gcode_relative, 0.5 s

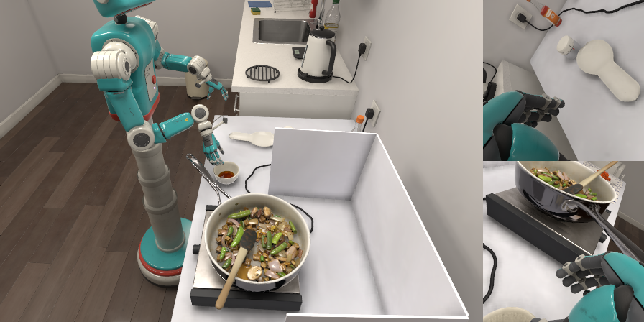R 325 -147 150, 47 7 -88, 0 -100 -8, 39, tips 10 6 82, 14 56 83, 3 55 83, -8 56 80, -19 57 72. L 269 223 166, 0 0 -100, -100 0 0, 63, tips 10 8 81, 14 -69 82, 3 -70 83, -8 -70 80, -19 -69 68. Camera 424 -909 813, -3 75 -66, 100 5 1

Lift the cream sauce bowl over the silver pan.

T1 G91 G1 X0.0 Y0.7 Z-40.3 A0.0 B0.0 C0.0 S39.5
T2 G91 G1 X0.5 Y0.4 Z-38.9
